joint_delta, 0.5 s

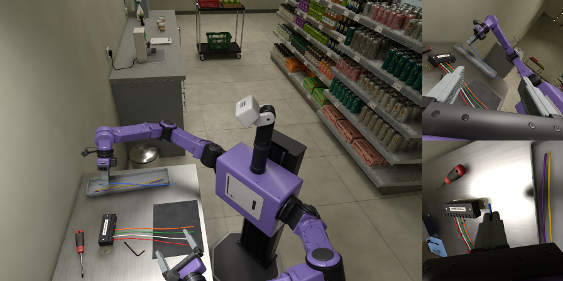R joints 112 85 89 89 73 107 8, 509 -479 140, 36 30 -89, -49 -75 -45, 3. L joints 129 36 50 83 56 -84 129, 513 30 271, -26 -96 -7, -89 21 40, 94. Torso joints 619. Base. Camera 741 411 1044, -55 -55 -63, -71 70 2

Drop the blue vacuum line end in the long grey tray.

R490494464319495490299497
